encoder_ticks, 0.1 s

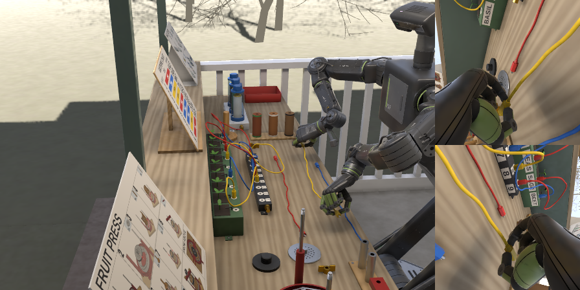R joints 84 49 -128 134 20 -102 88, 357 -293 60, 0 -59 -81, 100 -1 1, 2, tips 18 35 105, 19 59 107, 6 45 62, -10 43 56, -22 42 51. L joints 82 47 -123 131 25 -103 87, 369 281 61, -4 58 -81, -100 -5 1, 2, tips 17 -35 105, 18 -59 107, 7 -45 63, -10 -43 55, -22 -42 50. Torso joints 401. Base. Camera 811 1560 886, -4 -92 -40, -100 5 -2
3005,2602,588,3577,2278,890,3054,2,18,35,105,19,59,107,6,45,62,-10,43,56,-22,42,51,2985,2579,650,3543,2329,881,3042,2,17,-35,105,18,-59,107,7,-45,63,-10,-43,55,-22,-42,50,401,0,0,2048

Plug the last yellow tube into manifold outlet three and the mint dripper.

3084,2717,635,3606,2333,1037,3009,0,19,44,101,20,50,103,6,45,62,-10,43,56,-21,41,51,3061,2691,681,3579,2357,1036,2998,0,18,-46,100,20,-47,101,7,-45,62,-10,-43,55,-22,-42,51,402,0,0,2048
